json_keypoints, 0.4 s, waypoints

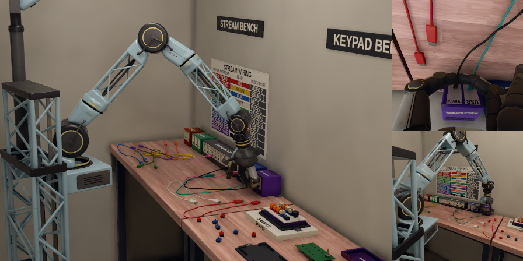R 654 -377 43, 19 -3 -98, 22 98 2, 0, tips 0 -12 158, 30 125 157, 0 9 161, -30 124 157. Base. Camera -899 -2158 818, 57 79 -23, 81 -58 1
{"arm": {"points": [631.8, -373.8, 160.5, 652.0, -386.7, 42.5, 656.3, -367.2, 42.8], "thumb": [0.0, -11.9, 158.1], "index": [30.3, 124.7, 156.9], "middle": [0.0, 8.9, 160.6], "ring": [-30.3, 124.3, 157.0]}, "base": [0.0, 0.0, 0.000]}

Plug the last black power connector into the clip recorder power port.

{"arm": {"points": [641.0, -374.3, 161.0, 661.2, -387.2, 42.9, 665.5, -367.7, 43.3], "thumb": [0.0, -8.4, 155.5], "index": [30.3, 116.8, 163.8], "middle": [0.0, -0.1, 155.5], "ring": [-30.3, 115.8, 164.0]}}
